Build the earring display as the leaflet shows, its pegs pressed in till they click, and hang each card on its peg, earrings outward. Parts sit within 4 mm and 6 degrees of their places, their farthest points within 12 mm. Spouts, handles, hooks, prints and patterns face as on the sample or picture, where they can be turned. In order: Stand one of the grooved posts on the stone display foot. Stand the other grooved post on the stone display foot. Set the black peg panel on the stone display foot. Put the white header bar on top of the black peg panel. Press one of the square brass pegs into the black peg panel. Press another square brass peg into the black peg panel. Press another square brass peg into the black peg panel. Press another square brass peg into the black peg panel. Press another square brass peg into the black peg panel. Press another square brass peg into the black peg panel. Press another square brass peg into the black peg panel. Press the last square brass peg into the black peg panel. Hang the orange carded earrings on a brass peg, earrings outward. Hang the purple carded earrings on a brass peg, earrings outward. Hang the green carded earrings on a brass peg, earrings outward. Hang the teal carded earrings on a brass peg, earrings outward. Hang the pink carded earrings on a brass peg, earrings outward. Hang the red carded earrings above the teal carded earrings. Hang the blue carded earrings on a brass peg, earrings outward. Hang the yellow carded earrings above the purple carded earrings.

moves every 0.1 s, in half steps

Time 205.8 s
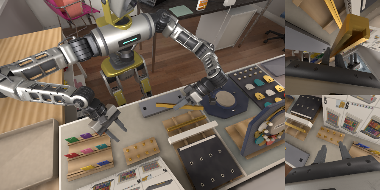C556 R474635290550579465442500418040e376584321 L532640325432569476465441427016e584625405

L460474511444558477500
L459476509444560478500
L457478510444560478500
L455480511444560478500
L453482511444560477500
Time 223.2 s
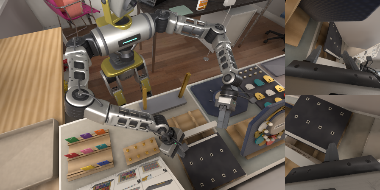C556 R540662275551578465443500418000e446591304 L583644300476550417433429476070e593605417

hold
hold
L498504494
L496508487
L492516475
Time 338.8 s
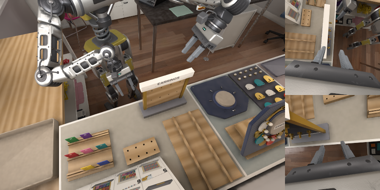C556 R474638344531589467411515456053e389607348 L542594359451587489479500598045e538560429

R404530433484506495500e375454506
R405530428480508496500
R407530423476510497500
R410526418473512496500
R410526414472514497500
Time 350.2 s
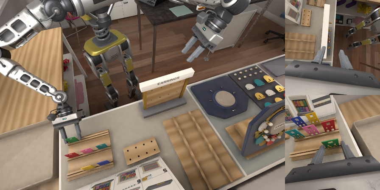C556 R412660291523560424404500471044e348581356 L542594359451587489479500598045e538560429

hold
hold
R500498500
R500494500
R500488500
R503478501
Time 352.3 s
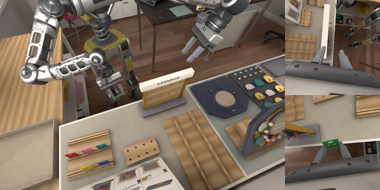C556 R468639343527592471411513457042e384605347 L542594359451587489479500598045e538560429

R602468546499506511500e651518496
R605466537497508509500
R604466527492510507500
R595470515487510506500
R574476507489508504500
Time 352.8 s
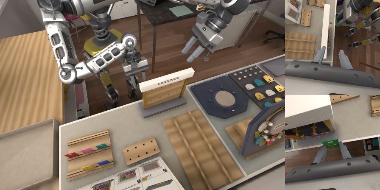C556 R493632351518592465407504463042e422605349 L542594359451587489479500598045e538560429

R547484503492506501500
R522494501496502499500
R506498500498500501500
hold
R500500500
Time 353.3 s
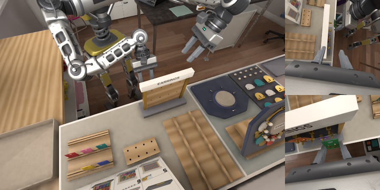C556 R502629352515590460406500466042e429603351 L542594359451587489479500598045e538560429

hold
hold
hold
R498502501
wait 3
R502500493
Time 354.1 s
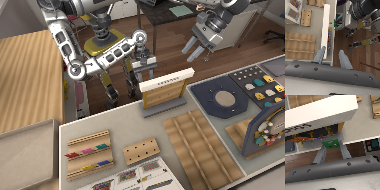C556 R501629352515590460406500466042e429604351 L542594359451587489479500598045e538560429

R504500488
R506500485
R507500483
R506500481498500501500
R505502484
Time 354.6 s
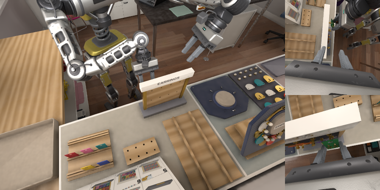C556 R503629347515590459406500466042e429603351 L542594359451587489479500598045e538560429

R503504489
R503504495
R501504497
R500502500500500500511
hold
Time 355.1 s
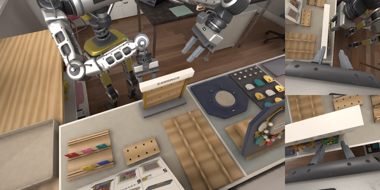C556 R503630346514590459406500466053e429602350 L542594359451587489479500598045e538560429

hold
R499492504
R496482508e502490493
R486472515502498499500e495482485
R472472516506498498500e479476475
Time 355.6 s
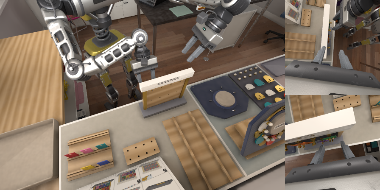C556 R501626348515590460406501465053e429600349 L542594359451587489479500598045e538560429

R445488512511494496500e442474460
R421512503513490494500e404474452
R404534490512488492500e372490463
R399546477509488489500e353502482
R406552459503492489500
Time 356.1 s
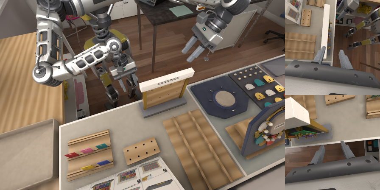C556 R479632346526592470410511457053e402597340 L542594359451587489479500598045e538560429

R415552440496496489500
R427550421491500491500
R437546407485502492500
R448542395479506492500
R455538389472510492500
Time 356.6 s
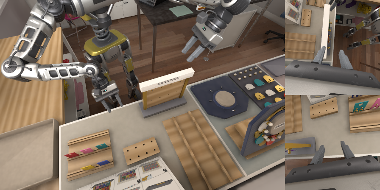C556 R461645323532585458410513457053e373593344 L542594359451587489479500598045e538560429

R458534385466514494500
R458532385463516496500
R455532391461518498500
R453532402462518500500
R461526429470514499500
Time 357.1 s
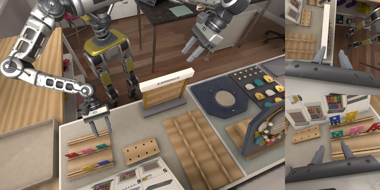C556 R449653295525565428405502468053e368595347 L542594359451587489479500598045e538560429

R473518456481510500500
R487508481
R496502495
hold
hold
R504506492498500501500
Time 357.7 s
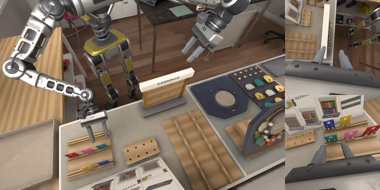C556 R446655291523561424404500471053e368597348 L542594359451587489479500598045e538560429

R505512484
R509518476499502498500
R510520472
R507518477
R503512484
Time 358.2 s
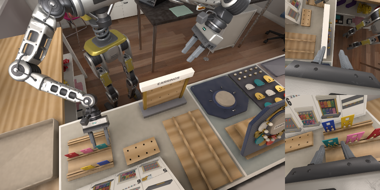C556 R448659285523560423404501472053e372600348 L542594359451587489479500598045e538560429

hold
R501502497500500500487
hold
R501500502
hold
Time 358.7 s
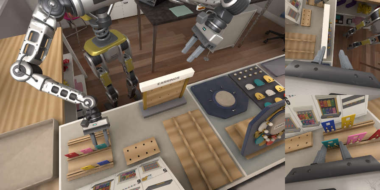C556 R449660284523560423404501472042e373600348 L542594359451587489479500598045e538560429

hold
R500496500
R500488500
R501476502
R504466505
R516460524506496500500e494476489
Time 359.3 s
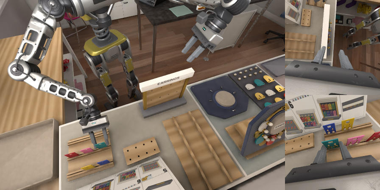C556 R449657284523560423404501472042e371599348 L542594359451587489479500598045e538560429

R531462549515492499500
R542474577523490501500
R552486599528488501500
R556492610530486501500
R552498613532486502500
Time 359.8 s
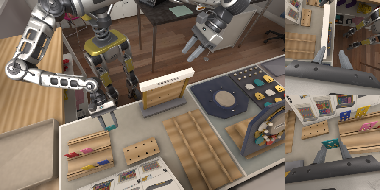C556 R460649306529574440407507463042e373597346 L542594359451587489479500598045e538560429

R554504613530488503500e538514494
R559506609527490504500e551520494
R564506605523490505500
R569508599521492506500
R575508593516494505500
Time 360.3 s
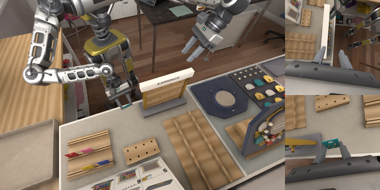C556 R477650334531587462411513457042e388603345 L542594359451587489479500598045e538560429

R582508587515496506500
R589506578511498507500e611524518
R593508570507500508500e618516524
R599504562504502507500e621508534
R601502555503504508500
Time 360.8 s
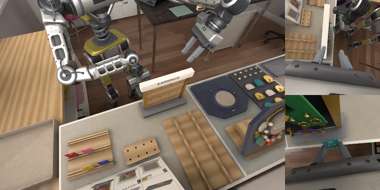C556 R501652354526592471410511457042e418610351 L542594359451587489479500598045e538560429

R606498545499506509500
R607496536494508508500
R606490526490510508500
R601486517487510504500
R577486508488508502500
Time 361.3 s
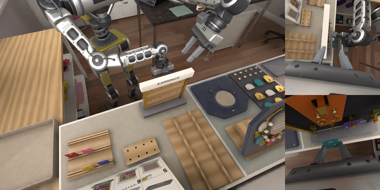C556 R529651363516592464407502464042e450603368 L542594359451587489479500598045e538560429

R549490503492504501500
R523496499
hold
hold
hold
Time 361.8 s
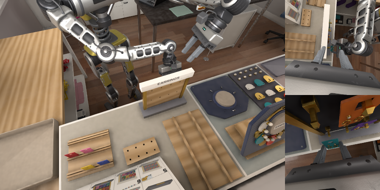C556 R535649363514591460406500466042e456599373 L542594359451587489479500598045e538560429

R503500495
R505500490497500499500
R508500485
R507500483
R507500483
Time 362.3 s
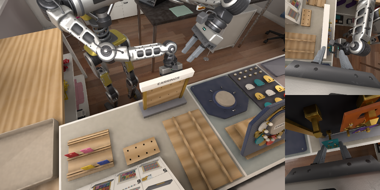C556 R536649360515590459406500466042e457598373 L542594359451587489479500598045e538560429

R506502485
R503504491
R503504495
R501502497
R499500498500500500511
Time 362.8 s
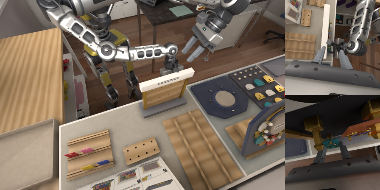C556 R537650358515590459406500466042e457597374 L542594359451587489479500598045e538560429

R499500498
hold
hold
R501498502
R499492504
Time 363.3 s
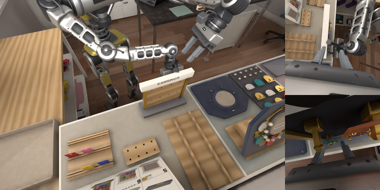C556 R537650358515590459406500466053e457597373 L542594359451587489479500598045e538560429

R496482508
R485472513502500499500e489498478
R472470518504498499500
R445484512508494499500
R421500503512492498500
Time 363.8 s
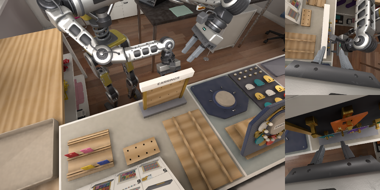C556 R531644361517591462407502464053e452599367 L542594359451587489479500598045e538560429

R404510490513492496500
R397514482511492494500
R394514474506492494500e386528443
R396510467502494493500e384516450
R397508456500496494500e380506458
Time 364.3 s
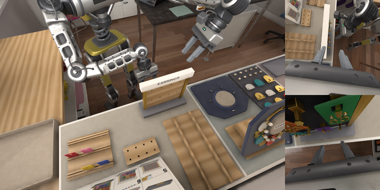C556 R507647357524592470410510458053e423608352 L542594359451587489479500598045e538560429

R399506451500496494500
R402506446498498494500
R406504439494500494500
R410504433492502494500
R413502428490504495500
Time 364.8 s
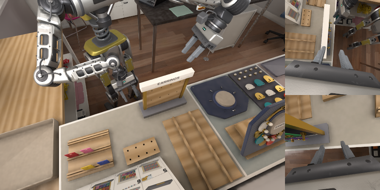C556 R478648341531589467411514456053e391605346 L542594359451587489479500598045e538560429

R416502425486504496500e402458497
R418504420484506497500e411452500
R424504416482508496500
R424504411480510496500
R428504410476510497500
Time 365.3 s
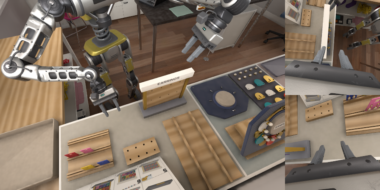C556 R457649320532582452409511460053e368594347 L542594359451587489479500598045e538560429

R429506408474510498500
R430510405474512498500
R432512404472512499500
R434516410473512501500
R437520420475512500500e489496506
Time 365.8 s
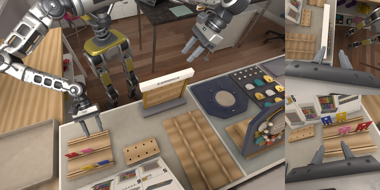C556 R438652295526567431406503467053e359589350 L542594359451587489479500598045e538560429

R451518442481510500500
R469514464490506501500
R486508484
R494502496498502501500
hold
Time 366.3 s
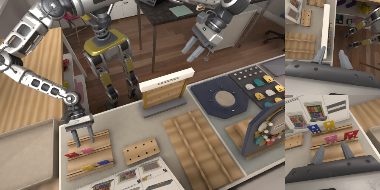C556 R431655286523560424404500472053e358589351 L542594359451587489479500598045e538560429

hold
R504506492
R508512485500498500500
R509520476
R508522474502498499500
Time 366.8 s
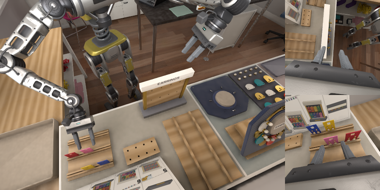C556 R432657283523560423404500472053e360591350 L542594359451587489479500598045e538560429

R508518479
R504510486
R502506493
hold
hold
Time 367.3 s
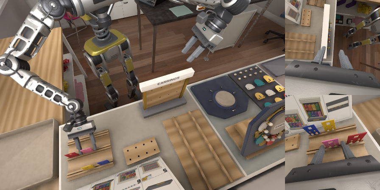C556 R433660280523561424404500471053e362594350 L542594359451587489479500598045e538560429

R500500500500500500487
hold
hold
hold
R500498500
R500494500
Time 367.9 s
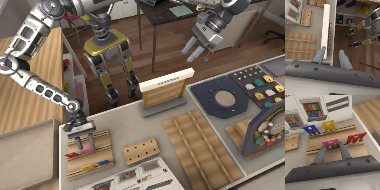C556 R433660280523561424404501471042e362594350 L542594359451587489479500598045e538560429

R500488500
R501478502
R506466504
R518462522508496499500
R533464544516492499500
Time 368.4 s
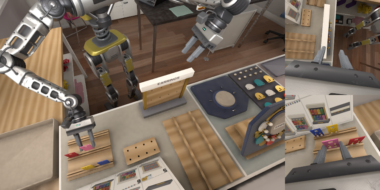C556 R435652283525564427405502469042e361590349 L542594359451587489479500598045e538560429

R546474569525488500500
R555486589530486501500
R557494601532484502500
R554498606532486502500e518502490
R552502605531488504500e523506488
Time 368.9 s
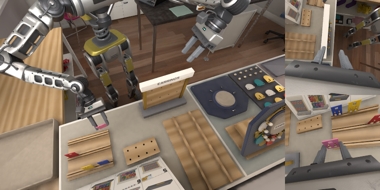C556 R449649308532581450409511460042e362588347 L542594359451587489479500598045e538560429

R552504605529488505500
R554506604525490504500
R555508602519494506500
R559508596515496508500
R566508590511498509500
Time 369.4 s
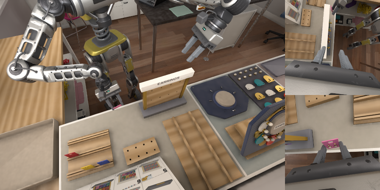C556 R465651335529590469411514456042e375596345 L542594359451587489479500598045e538560429

R573508581507502508500e598548497
R581508572503504509500
R590504556499506511500
R596498542497508509500
R597492527492510507500
